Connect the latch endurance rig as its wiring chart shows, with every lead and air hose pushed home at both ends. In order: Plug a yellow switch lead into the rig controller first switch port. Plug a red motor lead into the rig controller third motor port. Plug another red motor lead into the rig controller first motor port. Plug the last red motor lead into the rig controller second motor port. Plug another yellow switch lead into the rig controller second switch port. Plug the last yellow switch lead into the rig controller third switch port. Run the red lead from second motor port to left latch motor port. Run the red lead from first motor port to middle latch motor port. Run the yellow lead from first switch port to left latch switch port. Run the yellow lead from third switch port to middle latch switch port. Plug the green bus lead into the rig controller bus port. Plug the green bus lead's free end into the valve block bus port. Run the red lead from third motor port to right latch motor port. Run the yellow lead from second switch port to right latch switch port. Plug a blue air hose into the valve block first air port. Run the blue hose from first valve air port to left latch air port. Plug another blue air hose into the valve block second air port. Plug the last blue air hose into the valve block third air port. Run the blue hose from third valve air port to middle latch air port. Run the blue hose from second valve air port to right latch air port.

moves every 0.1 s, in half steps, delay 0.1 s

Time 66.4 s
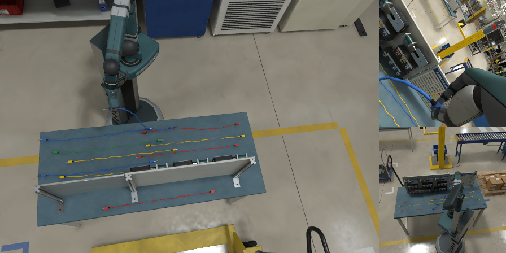C568 R435840405471596497523504403001t515536624i516558625m507545562e452762518

R389548485498502521500
R396560487499504520500
R400572489501504516500
R404578490502504514500
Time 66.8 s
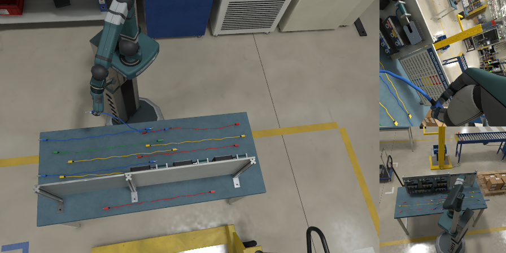C568 R413848402458591495521504402001t516536624i516558625m507545562e451761508

R408580492504504513500
R410580491505502512500
R410580491505502512500
R411582492505502512500
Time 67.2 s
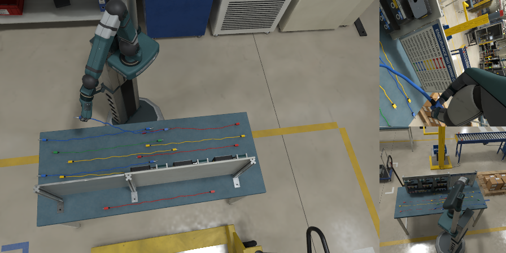C568 R394864400450587499518509402001t516536624i516558625m507545562e443763493

R414582492505500512500
R415584491505500512500
R418588491505502509500
R421592491505502506500
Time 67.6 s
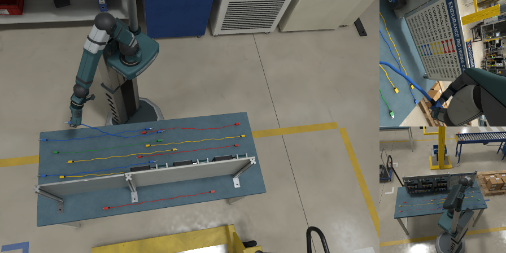C568 R376881398444583503516515402001t516536624i516558625m507545562e431770477

R424592491505502506500
R427594491504504504500
R431596493506504503500
R431598493506502503500
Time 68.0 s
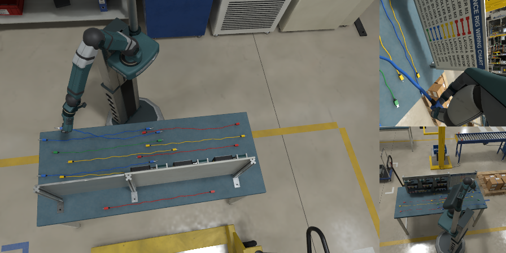C568 R360899396441581508513519403001t516536624i516558625m507545562e418781464

R431598493506502503500
R432596492506502503500
R432596492503502503500
R434598493503502503500
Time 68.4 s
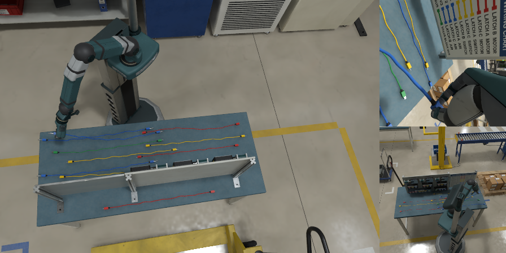C568 R345919395441579513511524404001t516536624i516558625m507545562e405798455

R434598493501502504500
R437598493498502507500
R439600493494504508500
R441602492493506510500
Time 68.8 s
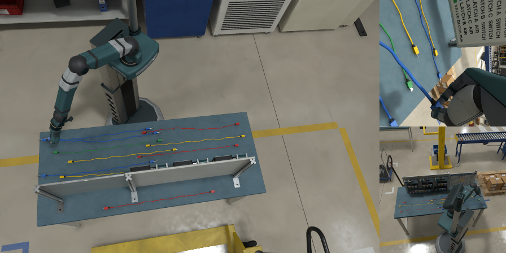C568 R331939393439578516508526404001t516536624i516558625m507545562e395818451

R441602492491506511500
R444600492490504512500
R454592494491504511500
R465580497493504510500
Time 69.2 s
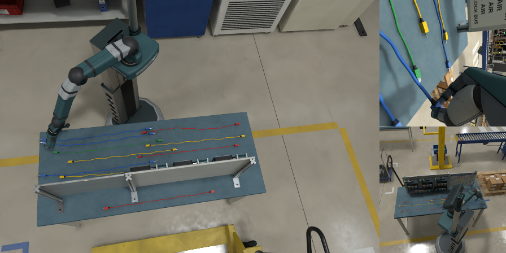C568 R318959392434574514503521402001t516536624i516558625m507545562e389843450

R476566498493502507500
R486554497
R494532497497500503500
hold
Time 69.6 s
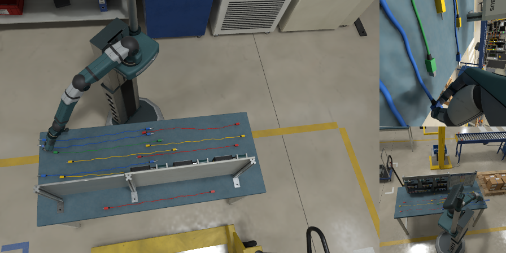C568 R311973391432572512500517401001t516536624i516558625m507545562e389863452

R500502500
hold
hold
hold
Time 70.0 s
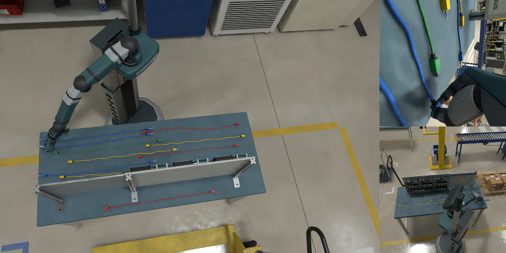C568 R311974391431572512500516401001t516536624i516558625m507545562e389865453

hold
Rt504517493i503483493
Rt501500500i500499500
Rt500498500i499502500
Rt500497500i499504500
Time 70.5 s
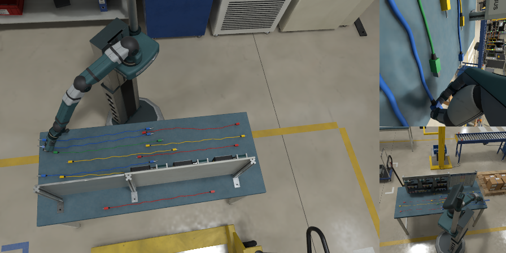C568 R311975391431572512500516401003t516534624i517559625m507545562e389865453

Rt499490500i499510500m500500502
Rt499490500i499511500m500497504
Rt500494500i499506500m500498508
Rt500498500i499501500m500498508
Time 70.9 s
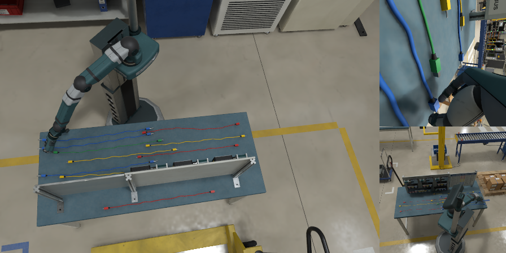C568 R311975391431571512500516401016t515525624i516570625m507543565e389865453

Rm499500506
Ri500499500m500500502
Rm500501502
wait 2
R507472499m500501501
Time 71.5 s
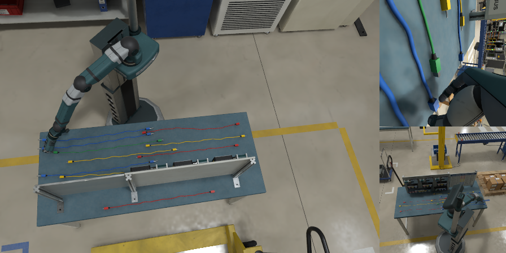C568 R311975391431571512500516401017t515524624i515569625m507543573e389865453

R517444498500498500500i500501500
R526428498
R537432502497500497500
R563446507495504491500
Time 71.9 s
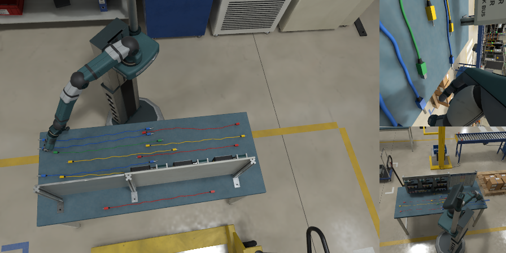C568 R315964391431572511501515401018t515524624i515570625m507544574e388852451

R587466515491508487500
R600478520488510484500
R605484520487510482500
R607488521488510481500
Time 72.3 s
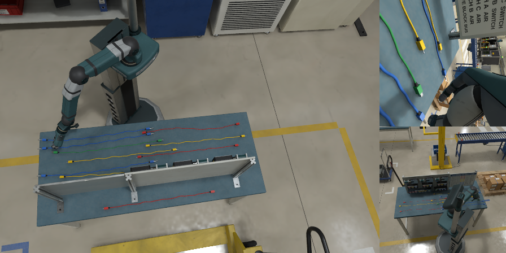C568 R334957393438578508497508400018t515524624i515570625m507544574e392835448

R608488520488508481500
R607488519491508481500
R605488520491508481500
R607488521490508480500
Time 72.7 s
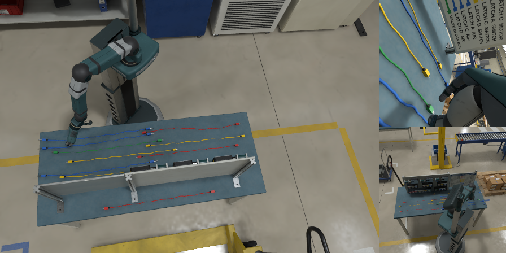C568 R357954397450586505491500400018t515524624i515570625m507544574e398824445

R608488520490508480500
R607488519491506481500
R607488519491504481500
R607488519492504480500
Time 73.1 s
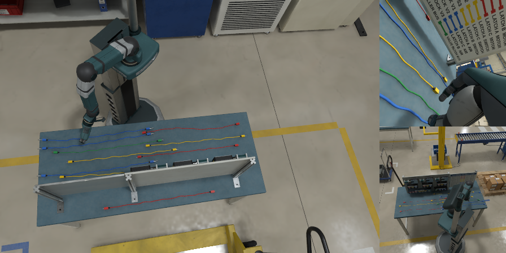C568 R380952402462593500486494401018t515524624i515570625m507544574e406817442

R607488519492502480500
R607490519494502481500
R610490519495500480500
R608490517495500480500
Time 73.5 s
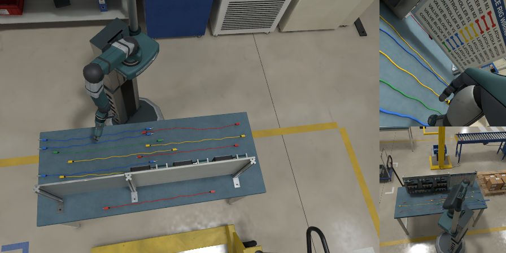C568 R403949406475597495483491402018t515524624i515570625m507544574e416812439

R608488517495498480500
R608488520495496480500
R608490520498496480500
R597492517499496482500
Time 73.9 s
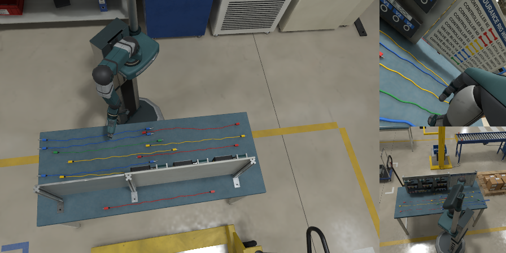C568 R425947410489599492483490402018t515524624i515570625m507544574e428810435

R582492512499496484500
R549494506
hold
hold
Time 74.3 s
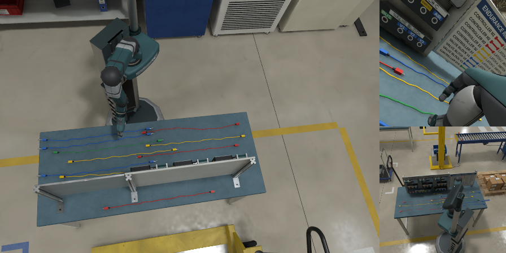C568 R439946412498600491485491402018t515524624i515570625m507544574e439808433

hold
R503500500500500500500
B499500501
R500500500 B492500509
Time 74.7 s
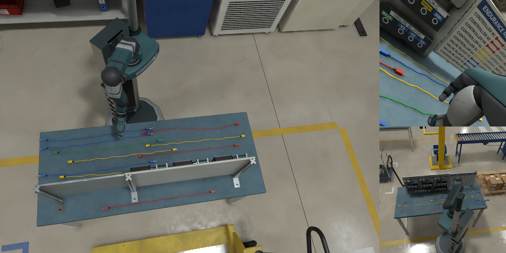C568 R440946412498600491485491402018t515524624i515570625m507544574e439808433

B478500522
B463499537
B451498548
R498498504 B444497556
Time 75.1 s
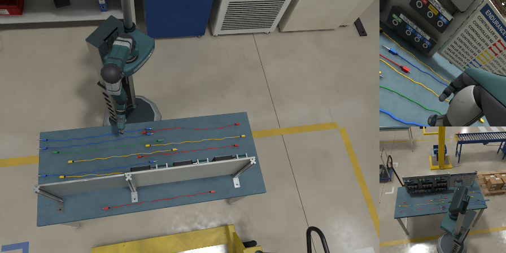C568 R439946418499600491493491401018t515524624i515570625m507544574e437808438

B442497558
B445497555
B451498548
B462499537
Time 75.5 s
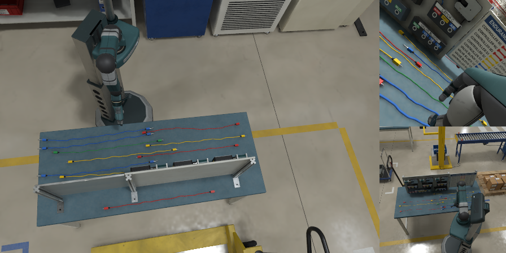C568 R435946432501600491510491401018t515524624i515570625m507544574e431808451

B478499522
R504502496 B493500510
R504502496 B504500505
B512500509
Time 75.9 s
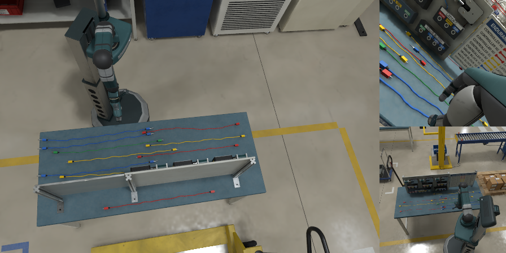C568 R433946437501600491515491402018t515524624i515570625m507544574e426808457

B519500515
B526500521
B533501525
R504502499 B539501530
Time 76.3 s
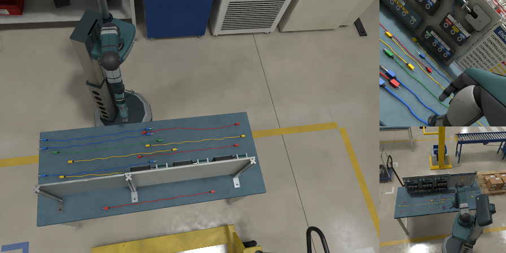C568 R445945435502600491519491402018t515524624i515570625m507544574e436808456

B545501533
B550502536
B555502540
B560502542
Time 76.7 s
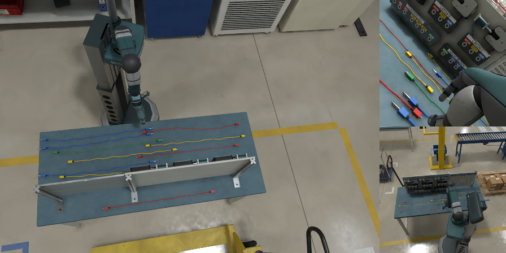C568 R475946435503600491529491405018t515524624i515570625m507544574e461808454

B564503545
B568503549
B570503549
R501498501 B572504550
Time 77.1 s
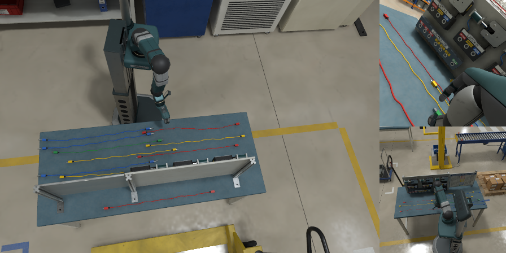C568 R515946438504600492542491409018t515524624i515570625m507544574e498808456

B574504552
B575504551
B574504551
B574504552
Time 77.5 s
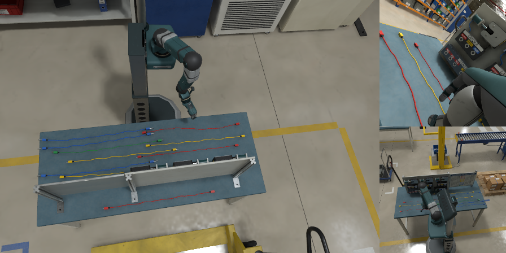C568 R559946450505600492555491417018t515524624i515570625m507544574e539808464

R499500501500500500500 B573504550
B571504549
B568503547
B566503544
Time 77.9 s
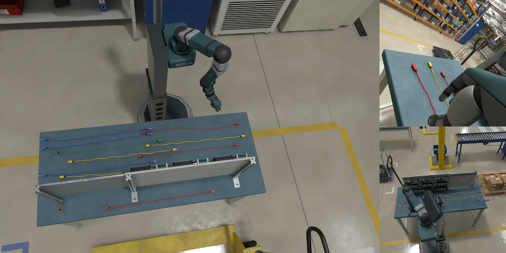C568 R600946467506600493567491427018t515524624i515570625m507544574e579808478

B562503543
B557503540
B552502536
B547502531
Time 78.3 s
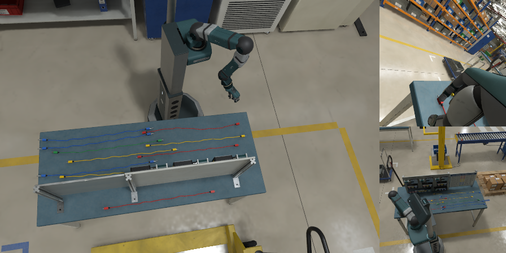C568 R632946486506600494576491436018t515524624i515570625m507544574e611808495

B542502528
B535501524
B529501519
B522501515
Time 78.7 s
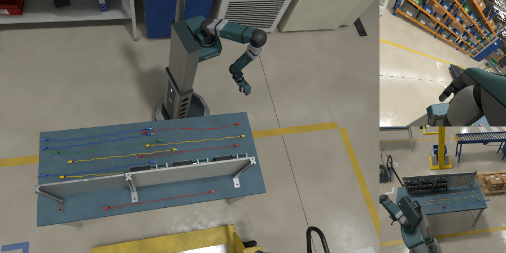C568 R652946500507600494581491442018t515524624i515570625m507544574e631808508

B515501510
R499500499 B508501505
hold
hold
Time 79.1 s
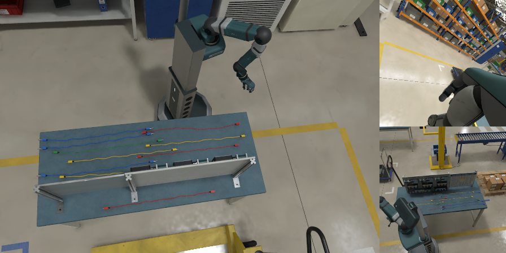C568 R658946505507600495582491444018t515524624i515570625m507544574e638808514

hold
hold
hold
hold
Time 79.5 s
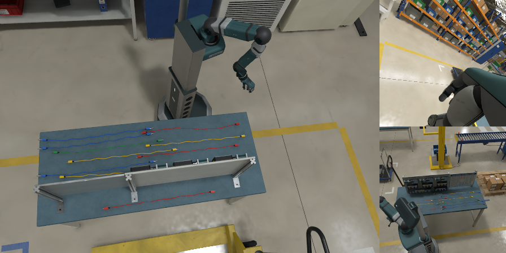C568 R658946505507600495582491444018t515524624i515570625m507544574e638808514

hold
B500500500
B502500498
B505500495
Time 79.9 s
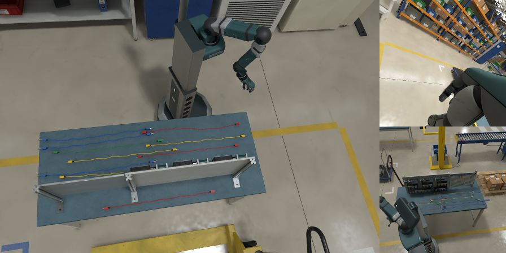C568 R658946505507600495582491444018t515524624i515570625m507544574e638808514

B509500490
B513500485
B516500480
B520499476
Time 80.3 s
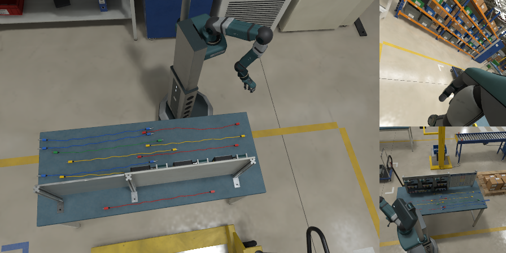C568 R660946505507600495581491442018t515524624i515570625m507544574e641808514

B523499473
B527499470
B531499466
B534498461
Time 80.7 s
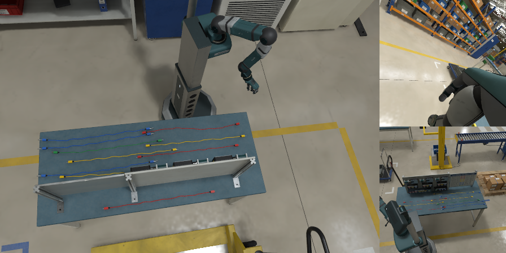C568 R666946503507600494577491436018t515524624i515570625m507544574e647808513

R501500499 B537498458
B541498456
R499500499 B544497454
B547497450
